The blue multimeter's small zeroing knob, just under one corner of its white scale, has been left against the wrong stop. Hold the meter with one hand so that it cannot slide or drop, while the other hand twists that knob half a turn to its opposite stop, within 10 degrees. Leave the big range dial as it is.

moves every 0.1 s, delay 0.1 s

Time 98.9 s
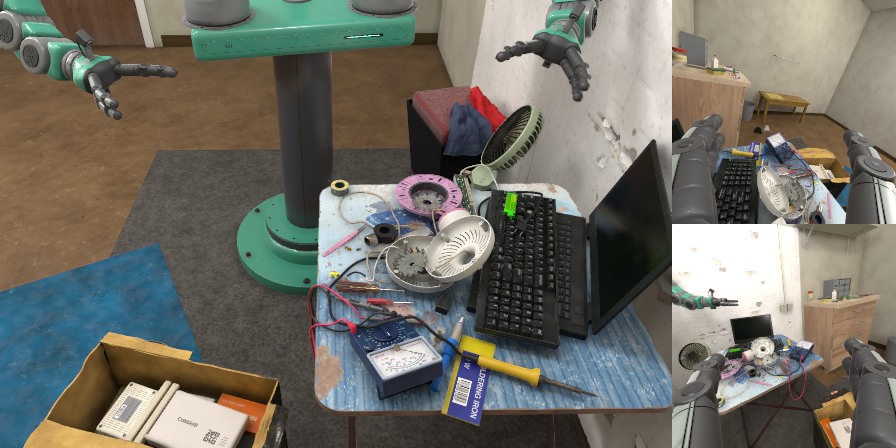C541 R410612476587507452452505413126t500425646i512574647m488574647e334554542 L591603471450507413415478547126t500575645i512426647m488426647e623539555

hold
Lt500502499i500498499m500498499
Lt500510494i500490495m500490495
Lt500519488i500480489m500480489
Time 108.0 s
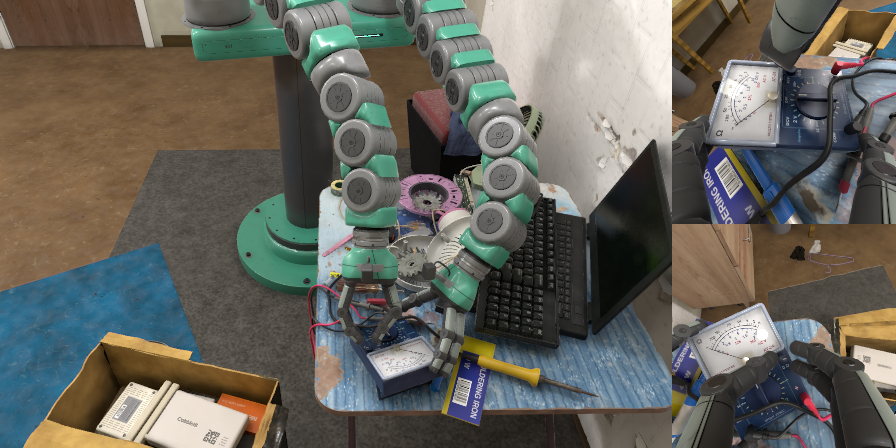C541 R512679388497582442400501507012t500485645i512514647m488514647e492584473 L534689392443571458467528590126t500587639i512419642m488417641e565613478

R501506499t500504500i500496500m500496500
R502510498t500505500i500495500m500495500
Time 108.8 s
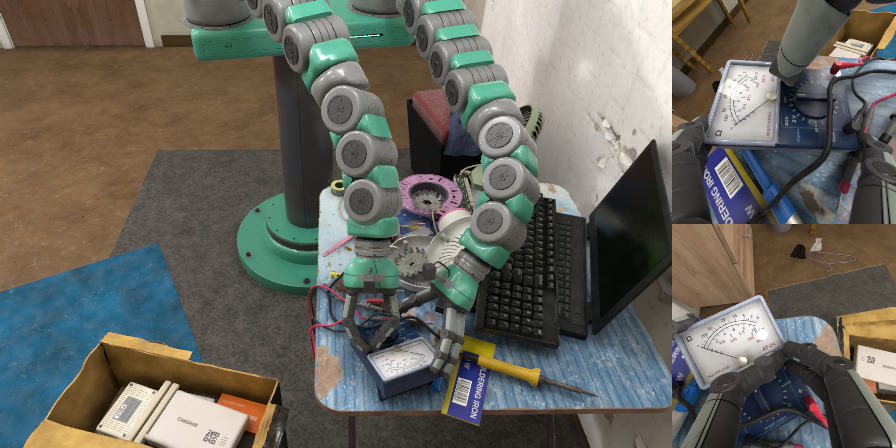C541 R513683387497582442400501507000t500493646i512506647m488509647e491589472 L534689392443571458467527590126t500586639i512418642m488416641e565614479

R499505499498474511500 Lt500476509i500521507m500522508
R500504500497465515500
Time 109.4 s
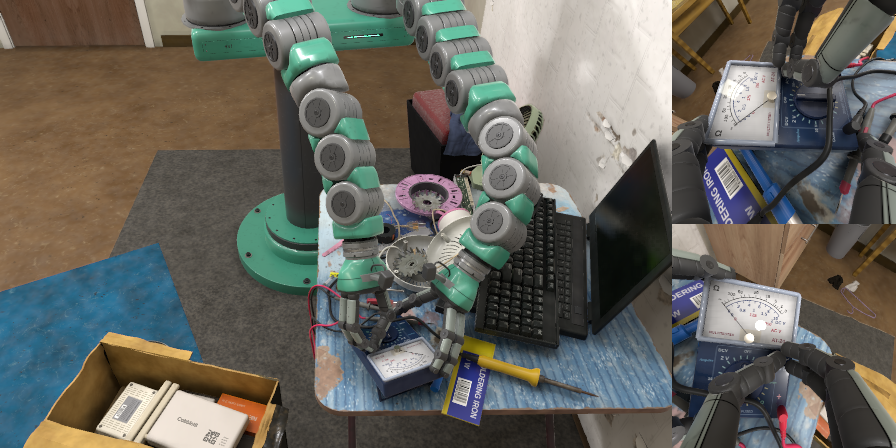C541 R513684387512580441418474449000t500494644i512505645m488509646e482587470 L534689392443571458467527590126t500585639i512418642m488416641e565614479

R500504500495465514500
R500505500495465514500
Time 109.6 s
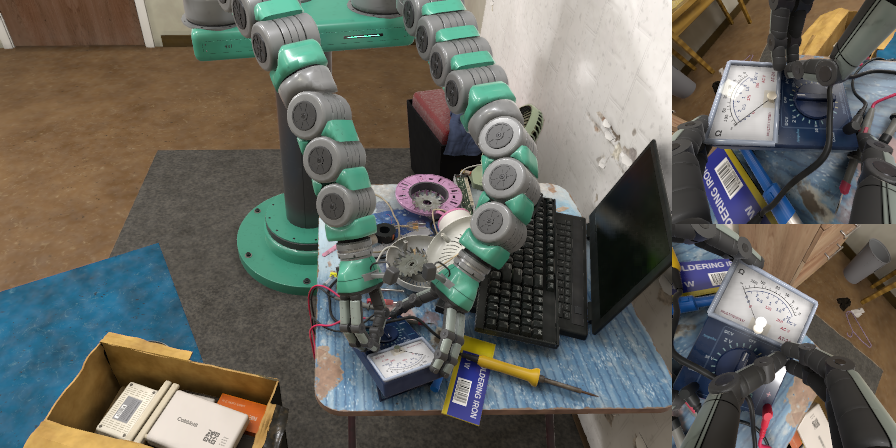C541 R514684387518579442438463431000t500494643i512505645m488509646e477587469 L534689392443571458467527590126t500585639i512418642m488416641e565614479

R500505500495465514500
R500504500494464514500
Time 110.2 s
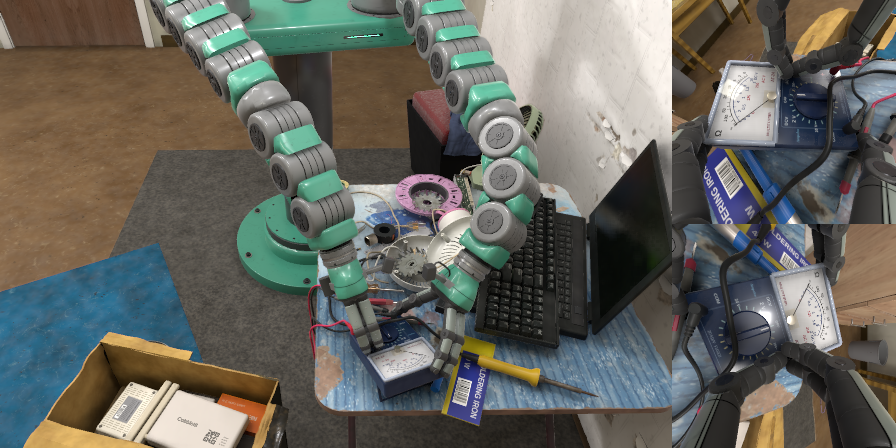C541 R513684388534581452514445418000t500495643i512505645m488509646e457600468 L534689392443571458467527590126t500585639i512418642m488416641e565614479

R501503500495477507500e494510495
R501504500497487504500t500502500e497507497
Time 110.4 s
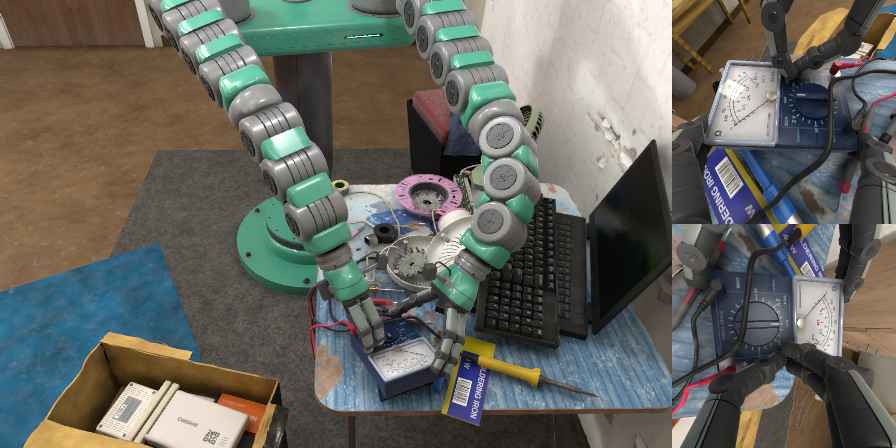C541 R513684388538581456536443426000t500494643i512505645m488509646e455602467 L534689392443571458467527590126t500585639i512418642m488416641e565614479

Re499505499
Rt500501500
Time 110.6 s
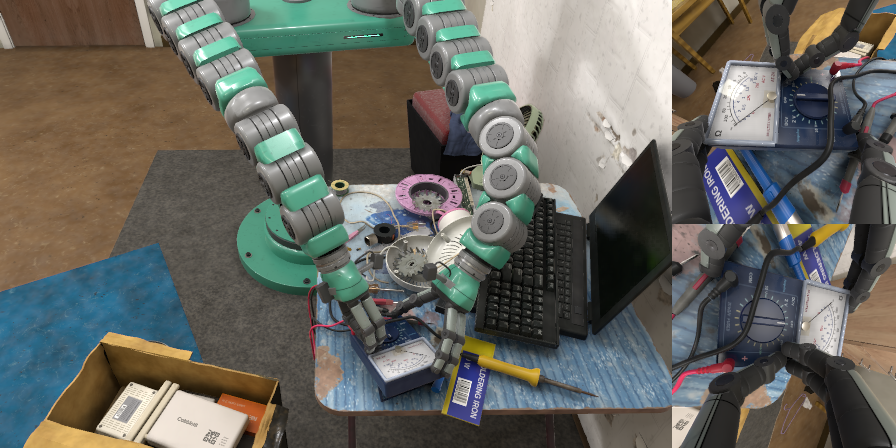C541 R513684388540582458545443432000t500494643i512505645m488509646e454602466 L534689392443570457466527590126t500586639i512418642m488416641e565614479

R501503500500499500500
hold
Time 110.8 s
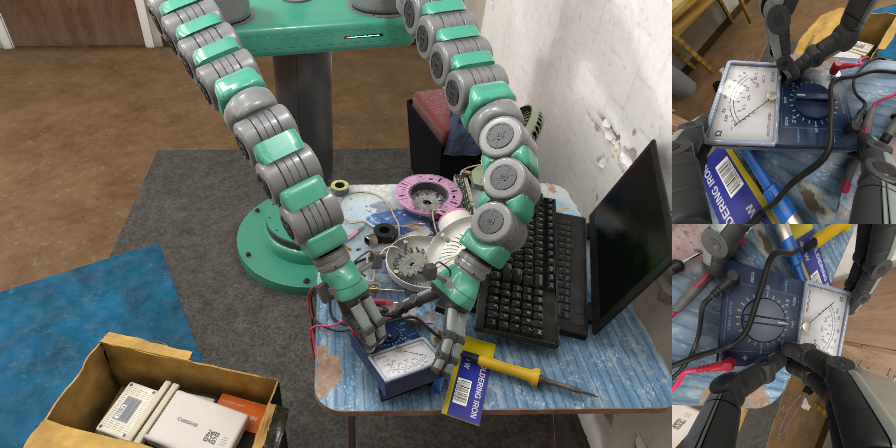C541 R513684388540582458546443432000t500495643i512505645m488509646e454602466 L534689392443570457466527590126t500586639i512418642m488416641e565614479

hold
R501497502e503490499
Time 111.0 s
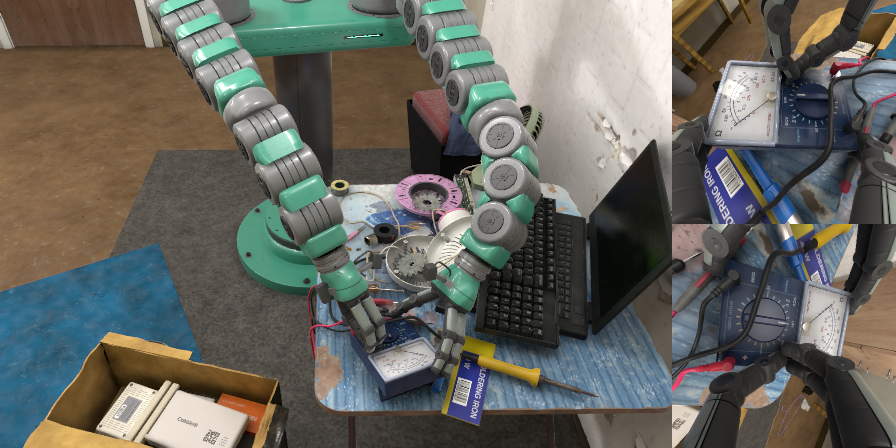C541 R513684388540582458546443432000t500495643i512505645m488509646e453603466 L534689392443570457466527590126t500586639i512418642m488416641e566614479

R501491503501501500500t500499500i500501500m500497499e505477498
R501490503502509497500t500495501i500505501m500502500
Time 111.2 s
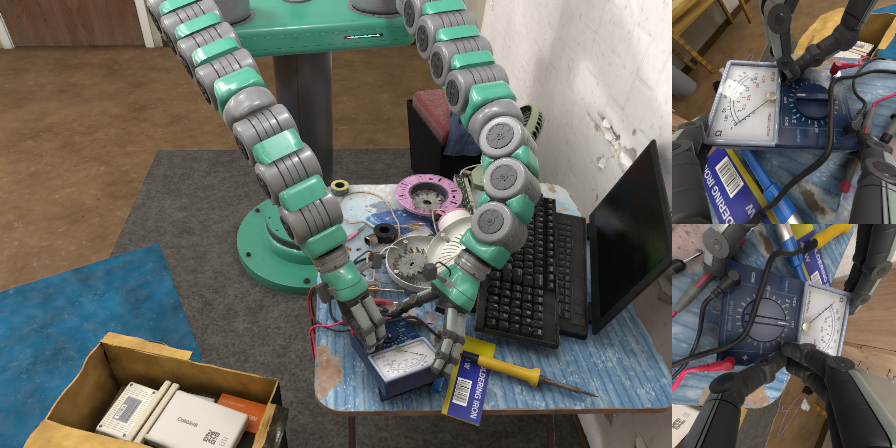C541 R513684388540581458546443433000t500494644i512505645m488508646e454601466 L534689392443570457467527590126t500586639i512418642m488416641e565614479

R500490500504518494500t500491502i500508502m500508501
R500496501507528490500t500491502i500508501 L500501500
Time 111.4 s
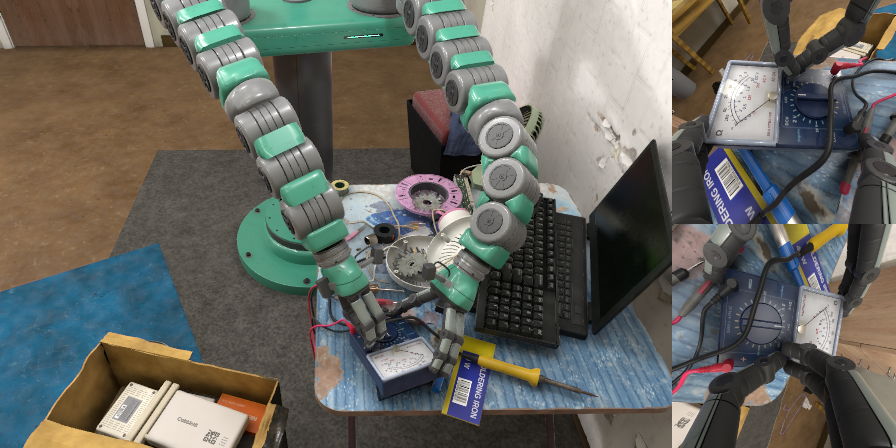C541 R513681389539581457542442430000t500493644i512506645m488507646e455595466 L533689392443570458467528590126t500586639i512418642m488417641e565614479

R500495498508536487500e530473504
R501498500508536486500i500503500e531479506
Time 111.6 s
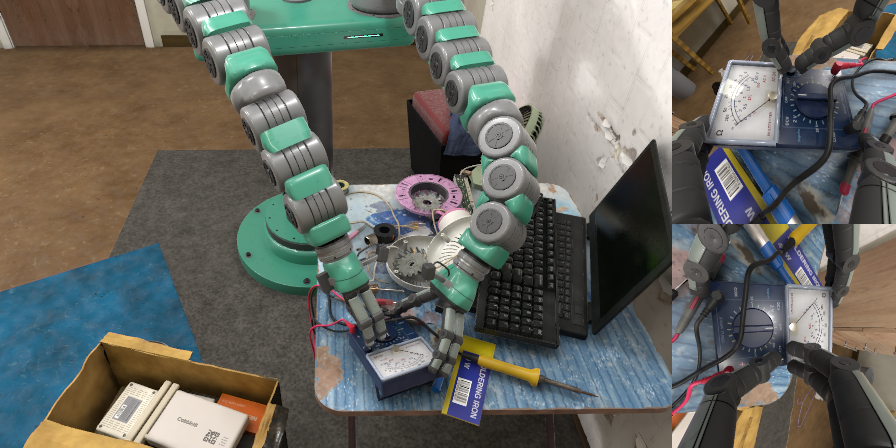C541 R513680389537581454524444421008t500487645i512512646m488512646e459590466 L533689392443571458467528590126t500586639i512419642m488417642e565614479

R500498500506533488500t500499500e530483505
R500500500505530489500e531486505
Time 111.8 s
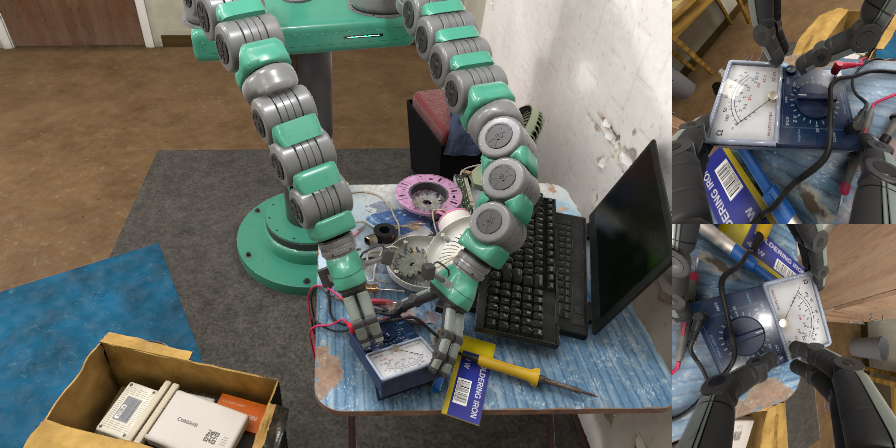C541 R513680389532580449496448415012t500485646i512514646m488514647e465585467 L533689392443571458468528590126t500586639i512419642m488417642e565614479

R501500500505528489500e531489505
R501498499505528489500e530491505
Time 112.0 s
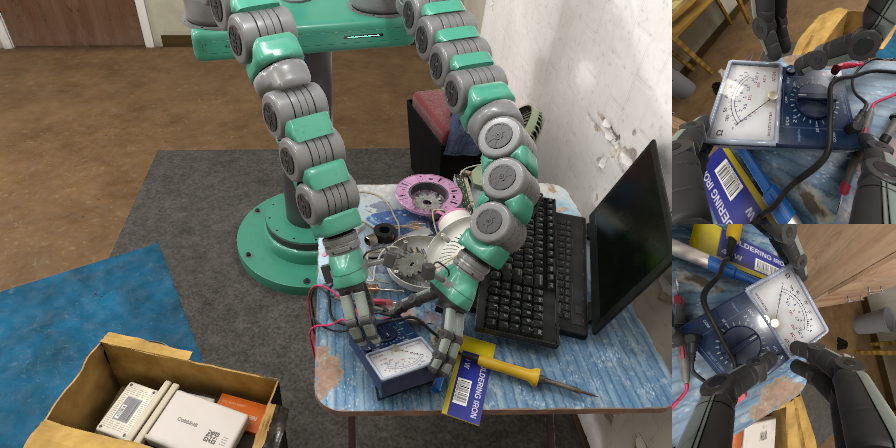C541 R513680388528579446473452416013t500484646i512514646m488514647e471583468 L533689392443571458468528590126t500586639i512419642m488417642e565614479

R500499499505527490500e527495507
R500500499504529489500e526499508
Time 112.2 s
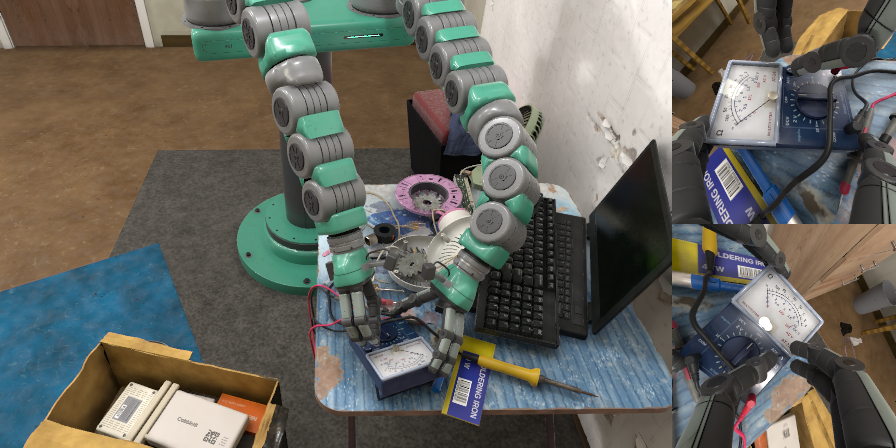C541 R513679388524579444453459422013t500484646i512514646m488514647e476581469 L533689392443571458468528590126t500586639i512419642m488417642e565614479

R499501499504532488500e526503510
R500500499504535487500e525505510
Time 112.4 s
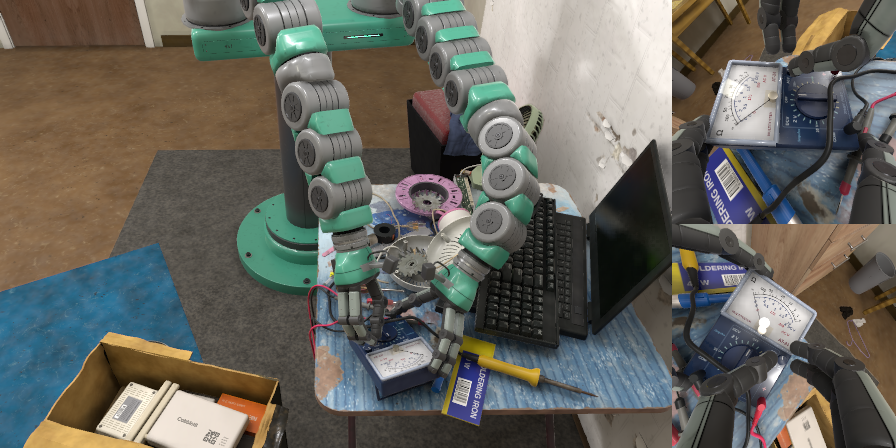C541 R513679388519579442435466432013t500484646i512514646m488514647e481580470 L533689392443571458468528590126t500586639i512419642m488417642e565614479

R499499498504538485500
R498500498504539484500
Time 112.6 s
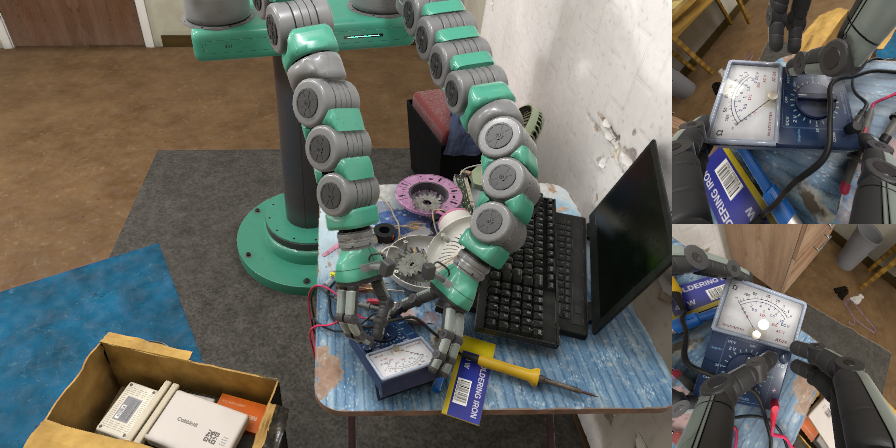C541 R513679388513580441418476449013t500484646i512514646m488514647e486581472 L533689392443571458468528590126t500586639i512419642m488417642e565614479

R499502499503535487500
R499501498502528490500
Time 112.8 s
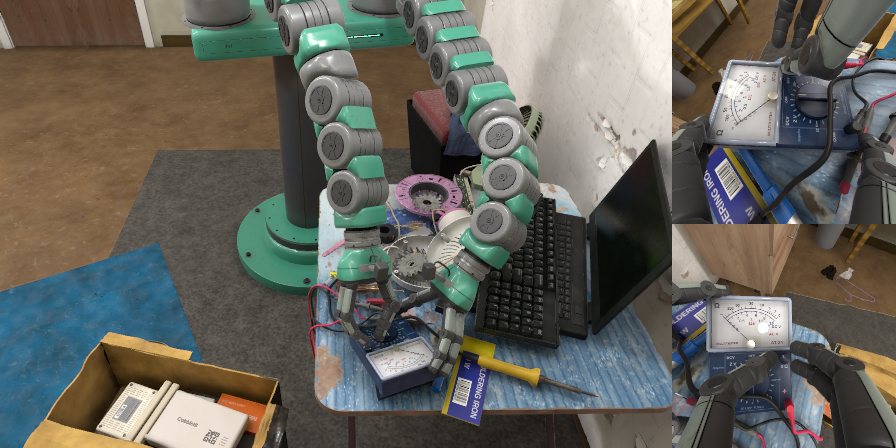C541 R513679388506581441404488473013t500484646i512515646m488514647e490583474 L533689392443571458468528590126t500586639i512419642m488417642e565614479

R500502499501517494500
hold
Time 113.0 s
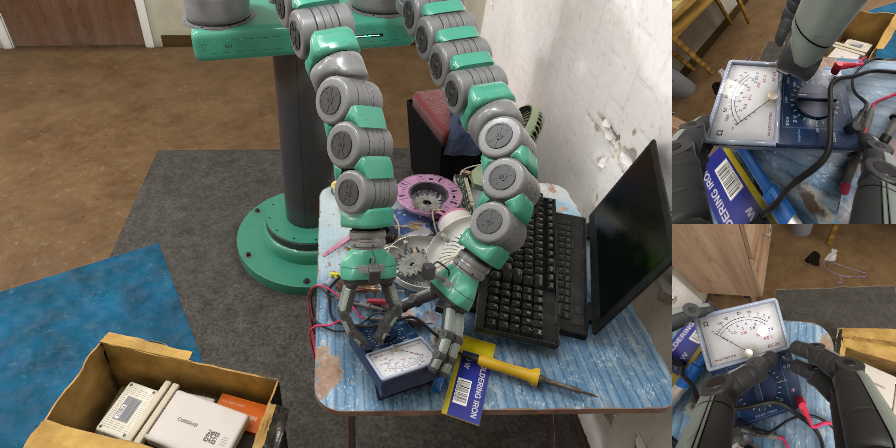C541 R513679388501581442400496494013t500484646i512515646m488514647e494586476 L533689392443571458468528590126t500586639i512419642m488417642e565614479

hold
hold
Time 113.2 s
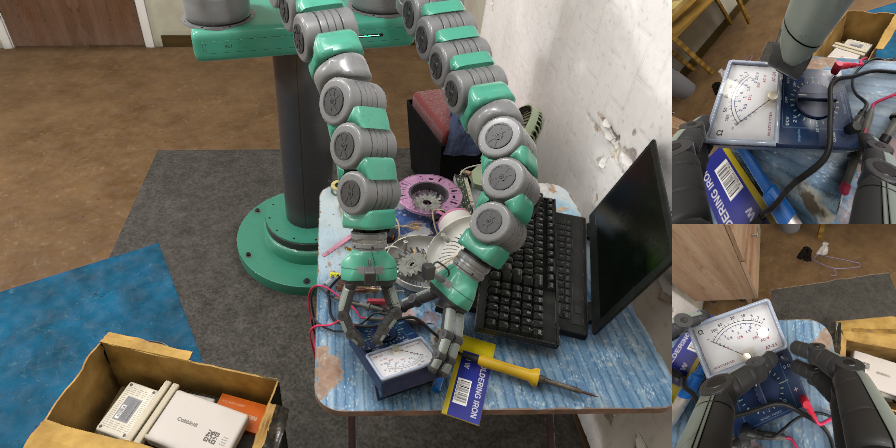C541 R512680388499582442400499500013t500484646i512515646m488514647e495587477 L533689392443571458468528590126t500586639i512419642m488417642e565614479

hold
hold
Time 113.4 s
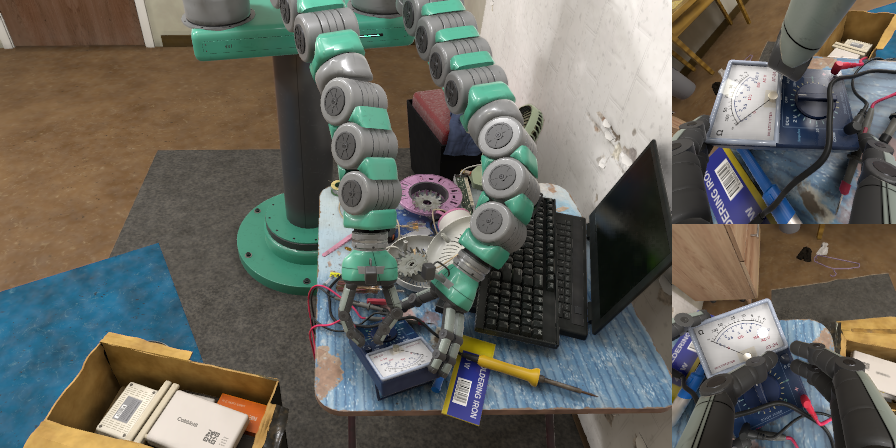C541 R513680388499582442400498500013t500484646i512515646m488514647e496587477 L533689392443571458468528590126t500586639i512419642m488417642e565614479

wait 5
R499503499500501500500t500502500i500498500m500498500
R499506498t500505500i500496500m500495500
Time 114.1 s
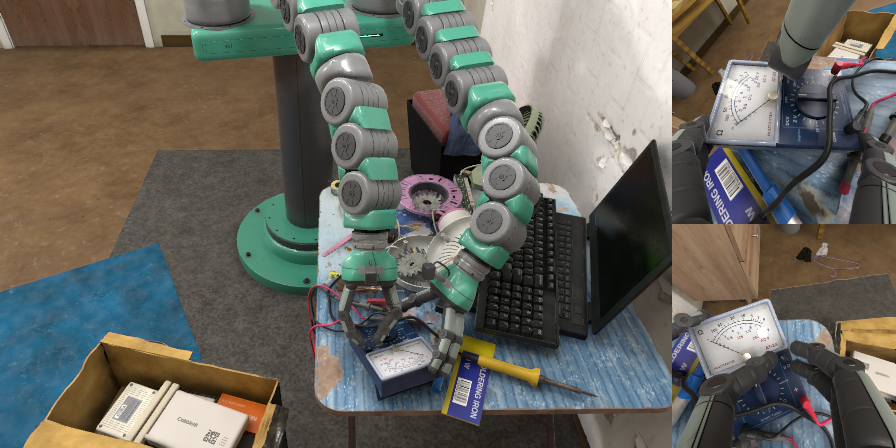C541 R512680387499582442400498500013t500484646i512515646m488514647e496587477 L533689392443571458468528590126t500586639i512419642m488417642e565614479

R500508498t500505500i500496500
R501507498t500505500i500495500m500495500
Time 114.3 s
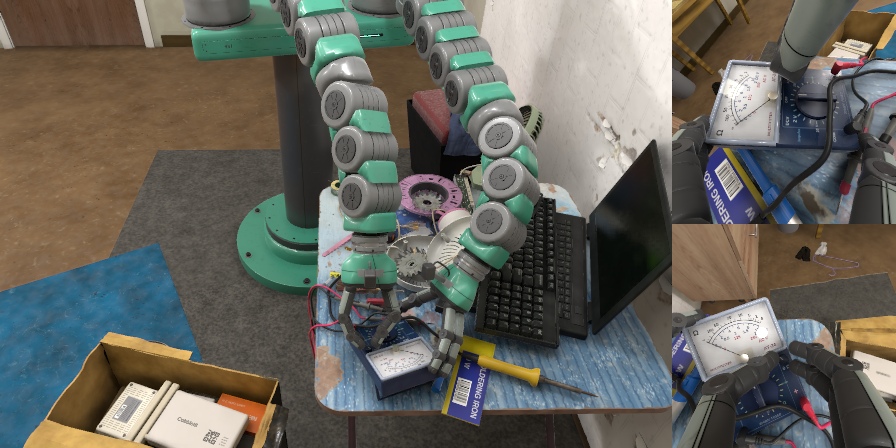C541 R512682387498582442400498500008t500487646i512512646m488512647e496589477 L533689392443571458468528590126t500586639i512419642m488417642e565614479

R501507498t500505500i500495500m500495500
R501507498500499501500t500505500i500495500m500495500
